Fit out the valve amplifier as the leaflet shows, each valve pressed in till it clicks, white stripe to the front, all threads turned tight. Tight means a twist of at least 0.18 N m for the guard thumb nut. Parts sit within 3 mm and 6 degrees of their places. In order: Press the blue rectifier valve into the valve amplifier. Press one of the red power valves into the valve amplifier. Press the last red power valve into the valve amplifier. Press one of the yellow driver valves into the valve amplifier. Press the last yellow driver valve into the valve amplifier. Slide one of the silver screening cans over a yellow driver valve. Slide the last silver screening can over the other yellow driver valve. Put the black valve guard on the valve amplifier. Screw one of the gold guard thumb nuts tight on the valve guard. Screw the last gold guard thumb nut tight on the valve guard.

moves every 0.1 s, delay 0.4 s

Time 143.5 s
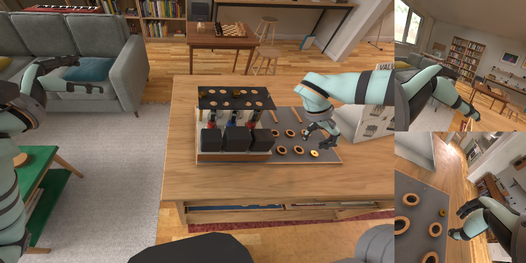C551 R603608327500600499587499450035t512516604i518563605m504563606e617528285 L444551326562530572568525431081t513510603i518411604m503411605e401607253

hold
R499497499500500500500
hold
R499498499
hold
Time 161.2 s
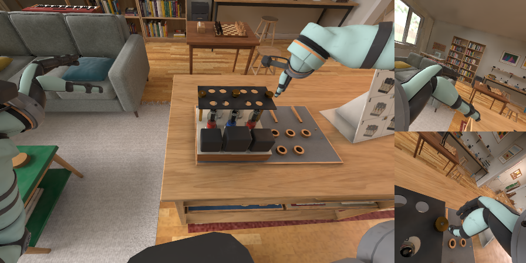C551 R570581357500600500552500585028t515522604i518563605m503563605e612520287 L444550325562530572568525431081t513510603i518411604m503411605e401607254

hold
hold
R494499503
R489499508
R490499509
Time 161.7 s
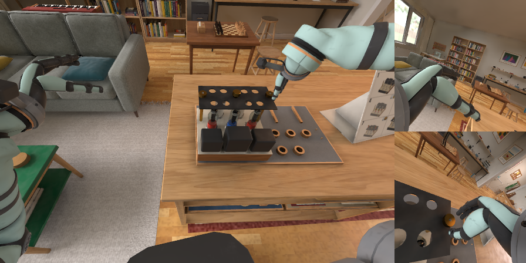C551 R567581355500600500552500585034t512516605i518563605m503563605e611519288 L444551325562530572568525431081t513510603i518411604m503411605e401607253

R492498508
R496498509t503503500
R500499510t504505500
R504499510t504507500
R509499510t502510500
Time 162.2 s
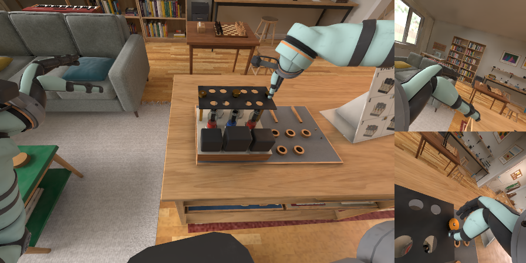C551 R564582358500600500552500586037t510513604i518563605m503563605e608519291 L444551325562530572568525431081t513510603i518411604m503411605e401607254

R517499507t500511499
R523499501t497512499
R521499487
R514499474t491505500
R499499475t490500500
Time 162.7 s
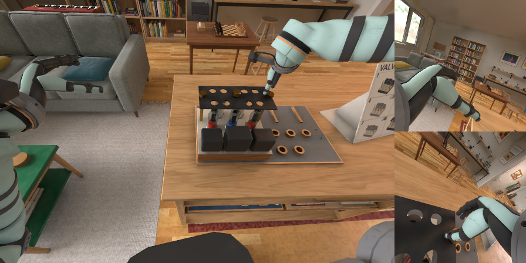C551 R564581363500600500552500586041t517509605i518563605m503563605e607519294 L444551326562530572568524431081t513510603i518411604m503411605e402607254

R485498485t495496500
R481499497t498494500
R485499506t501494501
R490499508
R493498508t503499500e489495509
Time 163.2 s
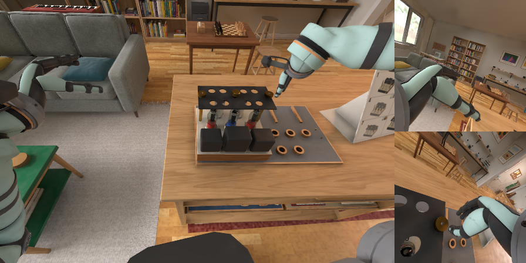C551 R570581357499600501552500585028t514522604i518563605m503563605e612520287 L444550325562530572568525431081t513510603i518411604m503411605e401607254

R496498509t504502500e491497508
R499498510t505504500
R504499511t505507500
R509499511t503509499
R517499507t500511499
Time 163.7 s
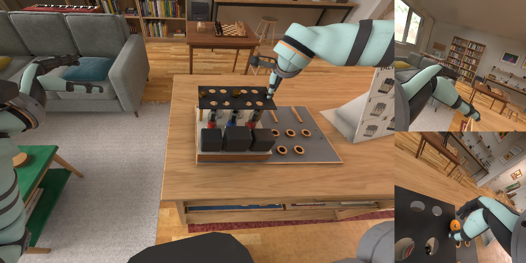C551 R563582359500600500552500586038t509512605i518563605m503563605e607519292 L444551326562530572568525431081t513510603i518411604m503411605e401607254

R523498500t497511499
R521498487t494510499
R514499475t489505500
R499499475t491500500
R485498485t495496501
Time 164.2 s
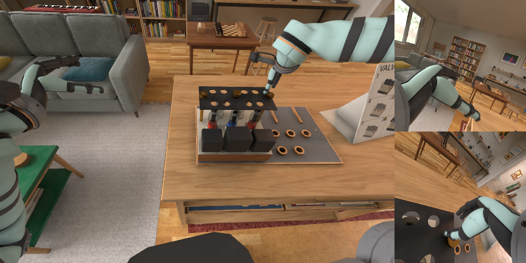C551 R566582364500600500552500585039t522511605i518563605m503563605e608520293 L444551326562530572568524431081t513510603i518411604m503411605e402607253

R481498497t499494501
R485499506
R490499509
R493498508t502499500
R496498509t504502500
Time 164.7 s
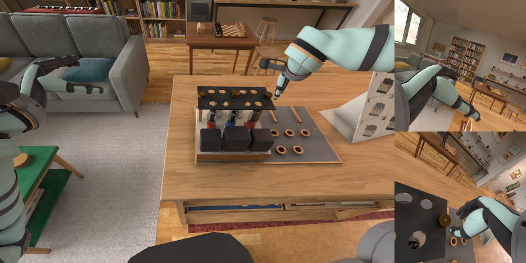C551 R567582356500600501552500586029t511521604i518563605m503563605e611520289 L444551326562530572568525431081t513510603i518411604m503411605e401607254

R498498510
R498498512t504507499
R498499511t503509499
R494499503t501509499
R490498493t499503500
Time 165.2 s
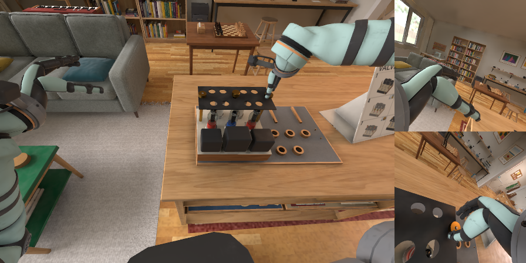C551 R563582360500600500552500586040t510510605i518563605m503563605e607519293 L444551326562530572568525431081t513510603i518411604m503411605e401607254

R495498482t498499500
R504498475
R515498480
R521498490
R512499500
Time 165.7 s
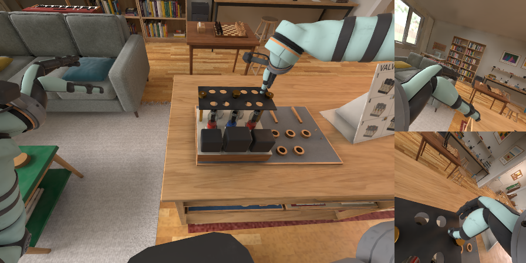C551 R559582362500600500552500586032t514518604i518563605m503563605e604519295 L444551325562531572568525431081t513510603i518411604m503411605e401607253

R498499507
R491498510
R491498509
R495498509
R498498510t504505500
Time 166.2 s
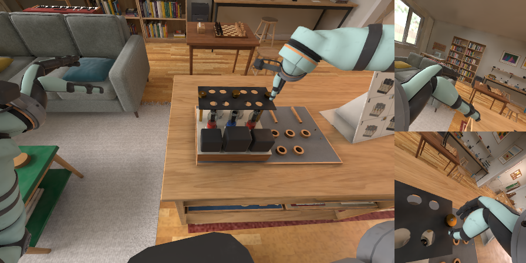C551 R565582356500600500552500586034t513516604i518563605m503563605e610520290 L444551326562530572568525431081t513510603i518411604m503411605e401607254

R499499512t505507500
R498499511t505511500e491498507
R493499504t502511500
R489498494
R495498482t499500500
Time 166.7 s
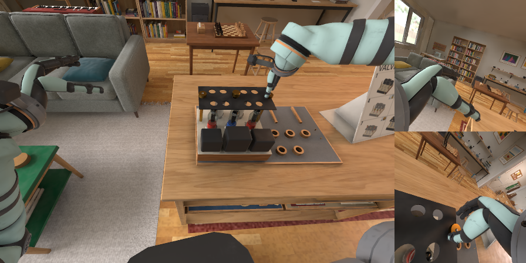C551 R562582361500600500552500586042t509508604i518563605m503563605e606520294 L444551326562530572568525431081t513510603i518411604m503411605e402607254

R505498475t498497500
R516498479
R520498489
R511499500
R498499508
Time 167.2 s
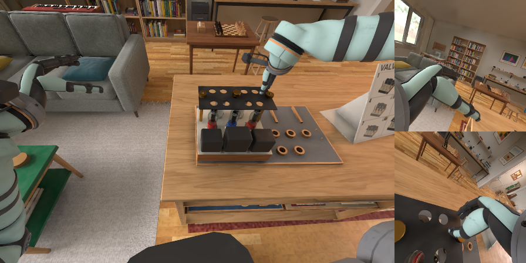C551 R559582360500600500552500586031t514519605i518563605m503563605e605518294 L444551325562530572568524431081t513510603i518411604m503411605e402607253

R491499510
R491498509
R495498509t503503500
R499499510t503504500
R500499511t503507500
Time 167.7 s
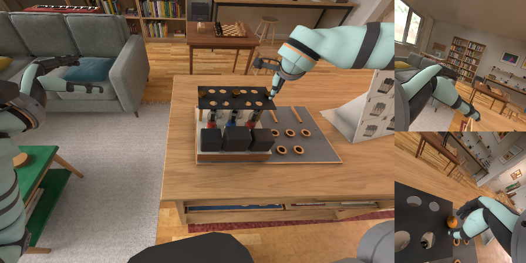C551 R565582357500600500552500586035t512515605i518563605m503563605e609519290 L444551326562530572568525431081t513510603i518411604m503411605e401607254

R498499511t503510499
R493499504t501510499
R489498494t500506499
R495497481t499500500
R505497474t498497500
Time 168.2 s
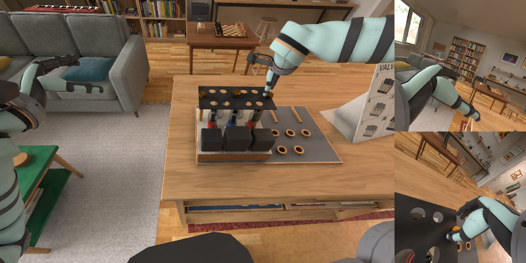C551 R562582362500600500552500586040t514510605i518563605m503563605e606519295 L444551326562530572568525431081t513510603i518411604m503411605e402607254

R515498480
R521499489
R514500495
hold
R500498500
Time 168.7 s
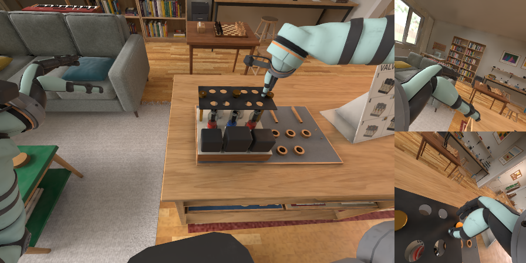C551 R560582357500600500552500586032t514518604i518563605m503563605e607518293 L444551325562530572568525431081t513510603i518411604m503411605e402607253

hold
R499498498t500502500i500497500m500498500
R496499499t500508500i500491500m500492500
R492499501t500511500i500488500m500489500
R491499501t500501500i500499500m500499500
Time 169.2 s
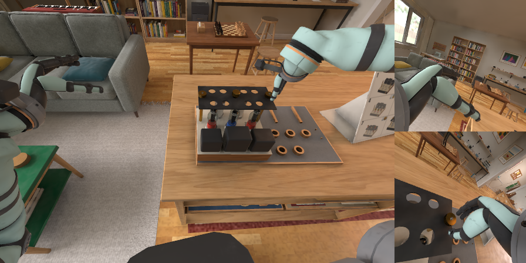C551 R566582355500600500552500586034t513516604i518563605m503563605e611520289 L444551326562530572568525431081t513510603i518411604m503411605e401607253

R491499501t501507498i500495498m500498499
R494499500t503512497i500491497m500498499
R497499499t502511497i500491497m500497499
Rt501506499i500493499m500499500
Rt501508498i499493498m501498499
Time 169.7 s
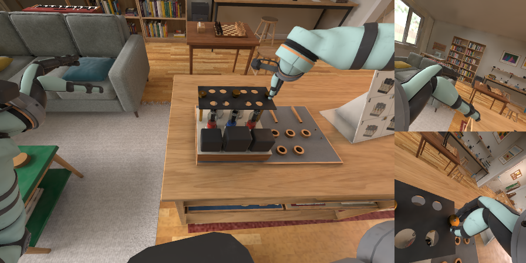C551 R563582355500600500552500586020t511522604i518556606m503555605e609519290 L444551326562530572568525431081t513510603i518411604m503411605e401607254

Rt501510498i499491498m501497499
R499498499500502500500t502512497i499489497m500496499
R499498499500512500500t502514496i499488496
R500498499501522500500t503515495i499487496m500495498
R500498499501526500500t503516495m501495498
R500498499500527500500t504514495i499488496
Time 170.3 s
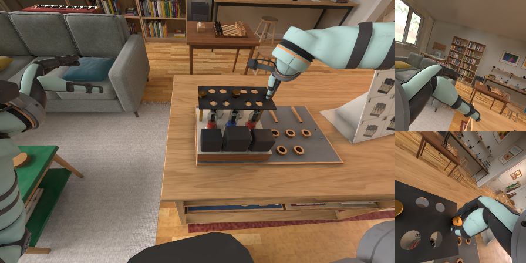C551 R562582356500600500552500585019t512524604i518556605m504556605e608519291 L444551325562530572568525431081t513510603i518411604m503411605e401607253

R500498499500528500500t506516495i499487496
R500498499500528499500
R500498499500527499500t508516495i499488496
R500498498500527500500t509517495
R500498498500527500500
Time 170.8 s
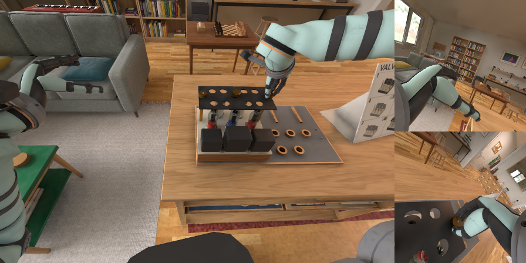C551 R562582356499600500583500556017t509525603i518555605m504554604e601517297 L444551325562530572568525431081t513510603i518411604m503411605e402607253

R500498499500527500500
R500498499500528500500
R500498499500526500500t511517495
R500498499500516500500
Rt514517495
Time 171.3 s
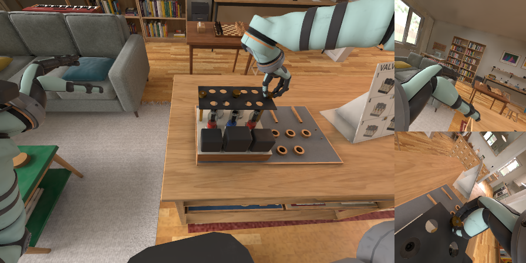C551 R562582355500600500600500507016t508525603i519554605m504554604e591517303 L444551325562530572568525431081t513510603i518411604m503411605e401607253

hold
Rt515517494m499495498
hold
hold
R500498499t508509498i498494498m500498499
R500497499t499500500i500499500m501501500
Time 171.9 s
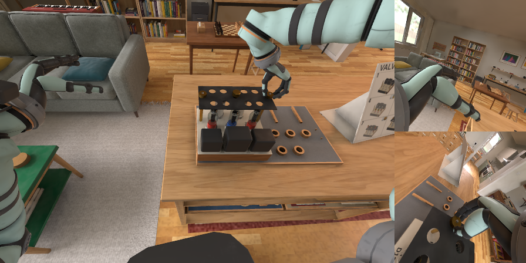C551 R562582355500600500597500478016t507526603i519554605m504555604e586518307 L444551325562530572568525431081t513510603i518411604m503411605e402607253

Rt500499500i500501500m501502500
R500497499500500500500t500498500i500501500m501503500
R500497498500495500500t501498500i500502500m500503500
R500498498500489500500t501497500i500502500m500503500
R500499499500482500500t501496500i500503499m500503500
R500499499500475500500t501496500m500501500
R500499499500472500500t504497501i499502500m500501501
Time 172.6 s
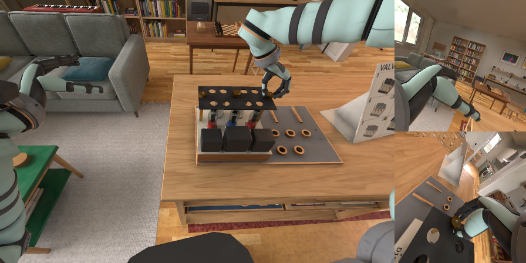C551 R562582355500600500598500479020t506524603i519557605m504556604e585518307 L444551325562530572568525431081t513510603i518411604m503411605e401607253

R500499499500471500500t505498501m500501501
R500499499500471500500i499501501
R500499499500473500500t503499500
R500499499500480500500i499500500m500501500
R500499499500487500500t501500500
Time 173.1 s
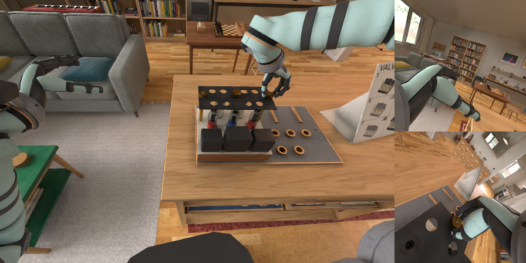C551 R562582356500600500598500521028t508519604i519560605m504559604e591516303 L444551325562530572568525431081t513510603i518411604m503411605e402607253

R500499499500493501500
hold
hold
hold
hold
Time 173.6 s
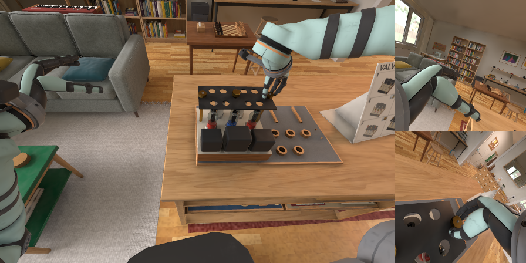C551 R562582356500600500582500557030t512518604i518560605m504561605e599516298 L444551325562530572568525431081t513510603i518411604m503411605e401607253

hold
R501499498
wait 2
R500498499
hold
Rt501504500i500495500m500496500
hold
Rt500504500i500495500m500496500
Rt500504500i500499500m500496500
Rm500496500
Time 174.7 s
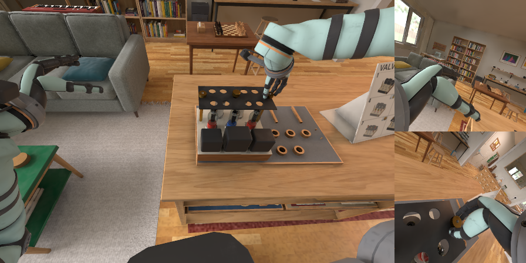C551 R562582356500600500582500557029t512518604i518560605m504561605e600517298 L444551325562530572568525431081t513510603i518411604m503411605e401607253

Rt500499500m500496500
Rt500505499i500495499m500499500
Rt502518494i499486496m500495498
Rt503525491i499483494m500493497
hold
Rt502523492i499484495m500492497
hold
Rt502523491i500484494
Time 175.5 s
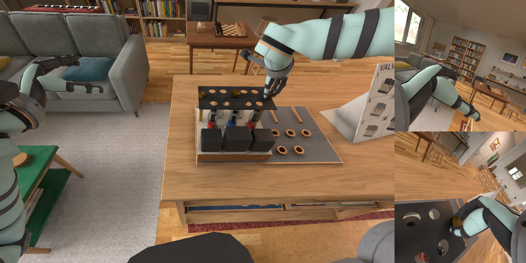C551 R562582356500600500582500557018t513524604i518555605m504555605e600516298 L444551325562530572568525431081t513510603i518411604m503411605e401607253

Rt502526489i500481493m501491496
Rt503529487i499480492m501490496
Rt503530486m501489495
Rt503531485i498479491
Ri500478491
R501498497500507500500
R501498497500518500500
R501498497500525500500
R501498497500528499500
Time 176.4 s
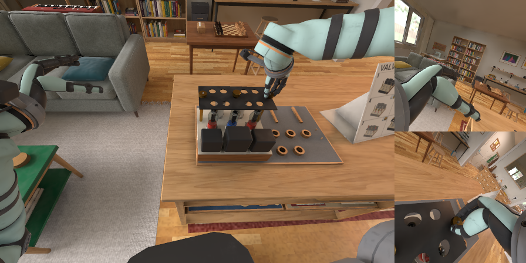C551 R562582356500600500582500557017t512525604i515554605m503554605e600516297 L444551325562530572568524431081t513510603i518411604m503411605e402607253

R501498496500529499500
R501498497501528500500t509529487i502480492m500490496
R501498498500528500500t509524491i502483494m500494498
R500498498500528500500t510527489i500482493m500493498
R500498499500521500500t511530486i497481492m501492497
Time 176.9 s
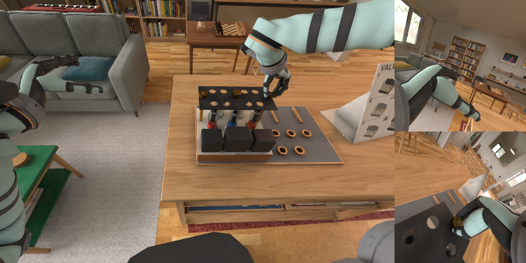C551 R562582355500600500597500523016t508525604i515554605m503553604e593516301 L444551325562530572568525431081t513510603i518411604m503411605e402607253

R500498499500510500500t513531485i497480491
R500498499i499479491
Rt516531486
hold
R501498502t506516495i493488496m500499500
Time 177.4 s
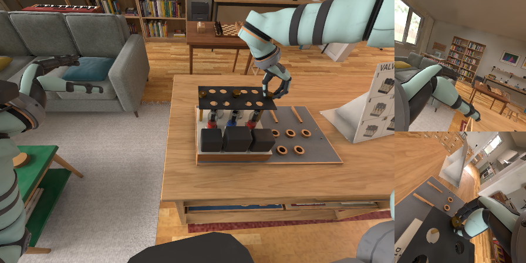C551 R562582355500600500598500478014t504526603i518553605m503552604e586517306 L444551325562530572568525431081t513510603i518411604m503411605e401607253

R502498501t498499500i489502500m500502501
R502498500t498498500i490503500m500503501
R501498500t499498499i495502499m500503500
R500497500500497500500t500498500i498501500m500503500
R500497499500492500500t501498500i499502500m500503500
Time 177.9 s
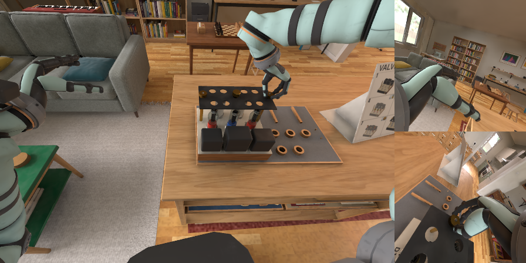C551 R562582355500600500597499477011t507527603i524553605m504549603e585518307 L444551326562530572568525431081t513510603i518411604m503411605e402607254

R500498499500485500500t504493500i500506500m500508500
R500499500500478500500t505494501i501505500m500509501
R500499500500473500500t505496501i501503500m500507501
R500499499500471501500t504499501i501500500m500502501
R500499499500471501500
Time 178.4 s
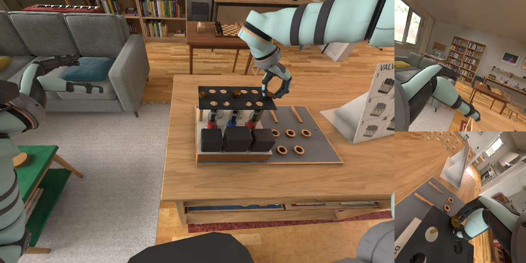C551 R562582355500600500599500485020t505523603i516558605m503554604e586517306 L444551325562530572568525431081t513510603i518411604m503411605e402607253

R500499499500472500500
R500498499500476500500t501500500
R500498499500483500500
R500498499501490500500
hold
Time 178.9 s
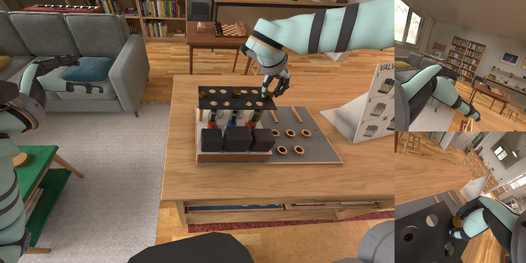C551 R562582355500600500593500537030t512518604i517561605m503561605e594516301 L444551325562530572568525431081t513510603i518411604m503411605e401607253

hold
Rt500502500i500497500m500497500
Rt500504500i500495500m500495500
R500499499m500495500
Rt500504500i500495500m500495500
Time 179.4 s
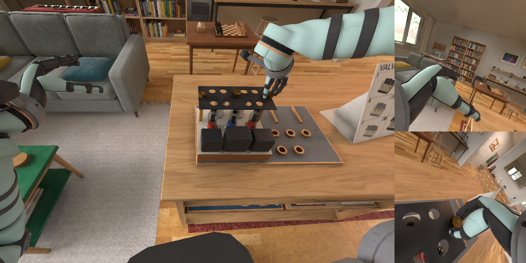C551 R562582356500600501582499557030t512518604i517561605m503561605e599516298 L444551325562530572568525431081t513510603i518411604m503411605e401607253

Rt500504500i500495500m500495500
Rt500499500i501500500m500495500
Rt501511497i500492498m500496498
Rt503524491i499485494m500493496
Rt503529488i499481492m500491495
Rt502523492i499486495m500493497
Rt502523492i499485495m501492497
Rt502524491
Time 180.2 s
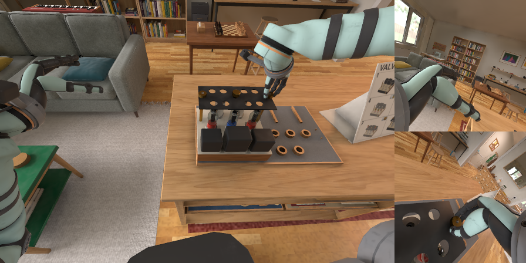C551 R562582356500600501582500557019t513522604i518555605m503554605e599516298 L444551325562530572568525431081t513510603i518411604m503411605e401607253

Ri499484494
Rt503525490m501491496
Rt503526490i499483494
Rt503526489m500490496
R500498498500501500500t503527489i499482493
R500498498500511500500t503530487i500480492m500489496
R500498498500521500500t504531486i500479491m501488495
R501498498500525500500
R501498499500526500500
R501498500500525500500t506531485
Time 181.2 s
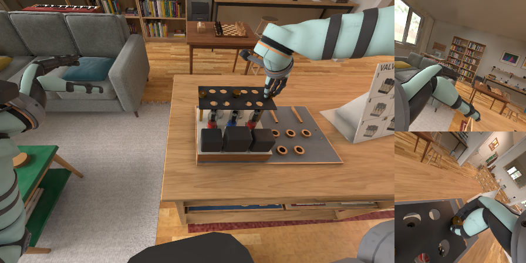C551 R562582356500600501584500554017t513524604i517554605m503554605e599516298 L444551325562530572568525431081t513510603i518411604m503411605e401607253

R501498499500525500500
R501498498500526500500t510525490i493487495m500491497
R501498498501524500500t512524490i492487494m500490496
R501498497501515500500t515527488i493485493m500488495
R501498497500505500500t516530486i495481491m501487494
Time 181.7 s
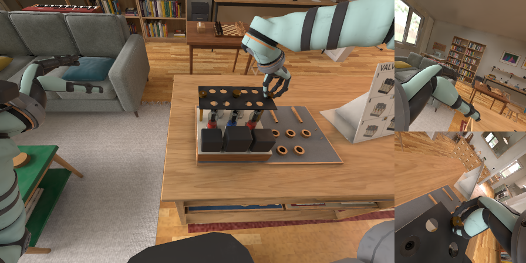C551 R562582355500600500599500510013t507526603i524550604m504553605e591516303 L444551325562530572568525431081t513510603i518411604m503411605e402607253

R500498498t516531485m501489495
Rt516531485
Rt513525490i501484494m500492496
R500497499t504509498i502494499m500497499
Rt497499500i501500500m500503501
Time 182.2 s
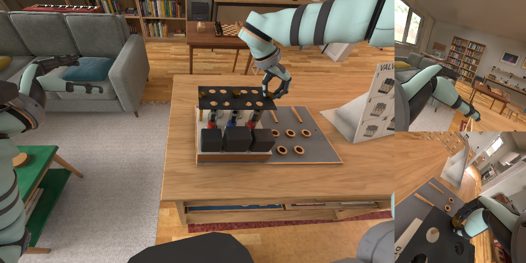C551 R563583355500600500598500482014t506525603i517553605m504552605e586517306 L444551325562530572568525431081t513510603i518411604m503411605e401607253

Rt496498500i501501500m500505502
R501496502t498498499i501501499m500505501
R501488501t499498500i501501500m500505501
R500479498500498500500t501494500i500505500m500507500
R499471487500493500500t504489500i501511500m500512500
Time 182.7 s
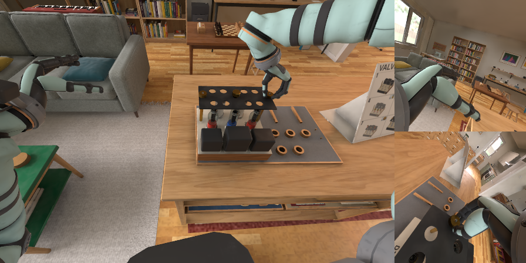C551 R562582355500600500598500482016t507525604i515556605m504550604e586517307 L444551326562530572568525431081t513510603i518411604m503411605e402607254

R499467476501487500500t505488501i501512500m500512500
R499469467500484500500t505492501i501507500
R500474460499483500500t504496501i501503500
R500479458499483500500
R499483460500484500500
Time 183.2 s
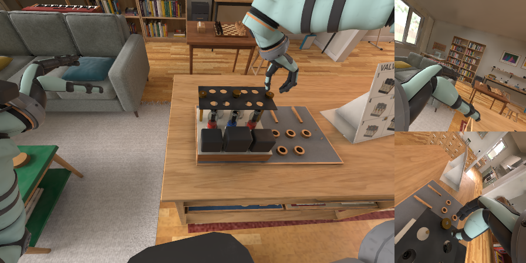C551 R562573352500600500599500490033t508516604i516563605m504562605e587512302 L444551325562530572568524431081t513510603i518411604m503411605e402607253

R498488469499488499500
R499493479499493499500
R500496489499496500500
hold
R500499499
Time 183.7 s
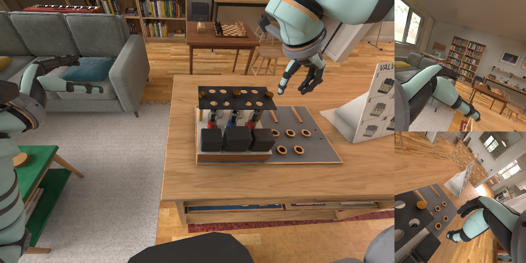C551 R562561332500600501598500521045t512510605i518568605m504568605e599503288 L444551326562530572568525431081t513510603i518411604m503411605e401607254

hold
R500499500t500504500i500497500m500497500
R500501508500497500500t501505500i500498500m500499500
R500505517500494500500t501516497i500491499m500495499
R500509528500491500500t500503500i500497500m500497500
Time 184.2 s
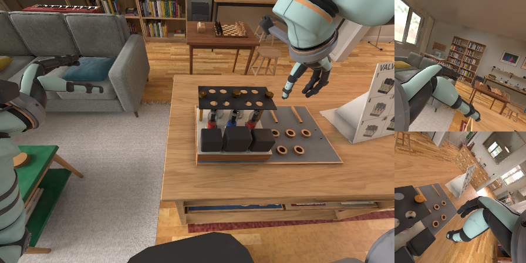C551 R562560328500600500597500526045t512510605i518568605m504568605e602502285 L444551326562530572568525431081t513510603i518411604m503411605e401607254

R500513536500488500500t501511498i500492499m500495499
R500517537501487500500t500495501i500501501m500499501
R499519536501487500500
R500521530501487501500
R500524522501488501500
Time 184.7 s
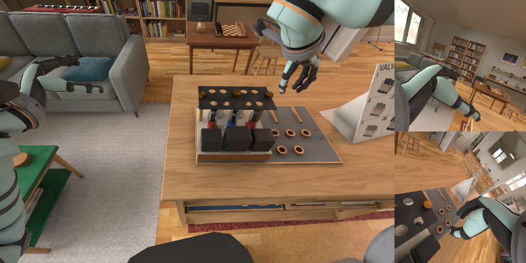C551 R562564338500600499593500536030t513520604i518562605m504564605e600504288 L444551326562530572568525431081t513510603i518411604m503411605e401607254

R500521512501493500500
R500516504501497500500
R500513499
R500511498
R500506498
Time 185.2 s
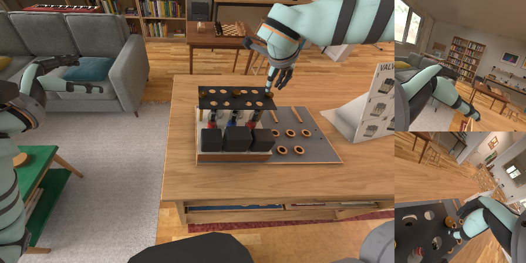C551 R561576354500600499583500556034t513516604i518563606m504563605e598511295 L444551325562530572568525431081t513510603i518411604m503411605e401607253

hold
hold
R500498499
hold
hold
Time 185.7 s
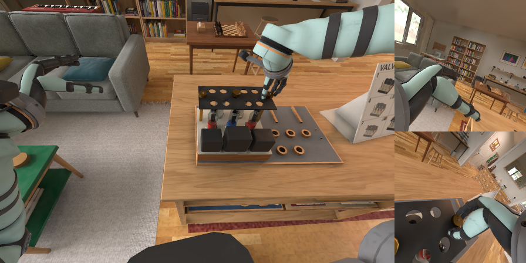C551 R561582355500600500582500557034t513516604i518563606m504563605e598514297 L444551325562530572568525431081t513510603i518411604m503411605e401607253

R501498501t500505500i500494500m500495500
R502498502
R501499501i500494500m500494500
Rt500504500i500493500m500494500
R500498499t500504500i500494500m500494500
Rm500494500
Rt500502500i500499499m500500499
Rt501512497i500489497m500495498
